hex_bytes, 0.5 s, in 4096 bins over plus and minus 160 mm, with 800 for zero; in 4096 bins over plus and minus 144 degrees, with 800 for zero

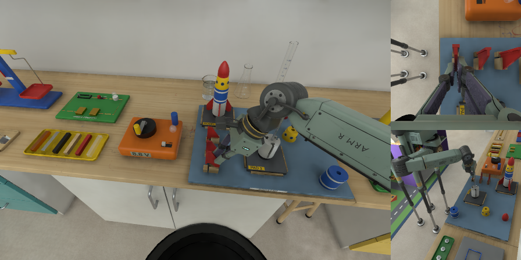R 71 447 299, -42 91 5, 12 0 99, 4. Base. Camera 539, 0 74 67, 100 0 0

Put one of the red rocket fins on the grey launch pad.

6C984E58D76B803942FFF800800800
